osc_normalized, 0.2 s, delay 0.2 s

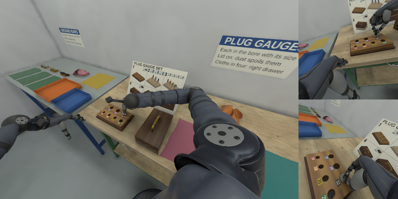R 552 -225 969, 21 20 -96, 82 -56 6, 2, tips 15 35 123, 16 59 124, 6 45 62, -10 43 56, -22 42 51. L 638 48 944, -24 -23 -94, -62 78 -3, 96, tips 15 12 123, 21 -106 124, 4 -106 125, -13 -107 122, -28 -104 102. Base. Head -41 41. Camera 114 -56 1452, 56 -50 -66, -66 -75 0

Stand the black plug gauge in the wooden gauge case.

[0.002, -0.004, -0.021, 0.000, 0.000, 0.000, 1.00, 0.000, 0.000, 0.000, 0.000, 0.000, 0.000, 0.000, 0.000, 0.000, 0.000, 0.000, 0.000, 0.000, 0.000, 0.000, 0.000, 0.000, 0.000, 0.000, 0.000, 0.000, -1.00, 0.000, 0.000, 0.000, 0.000, 0.000, 0.000, 0.000, 0.000, 0.000, 0.000, 0.000, 0.000, 0.000, 0.000, 0.000, 0.000, 0.000, 0.000, 0.000, 0.000]
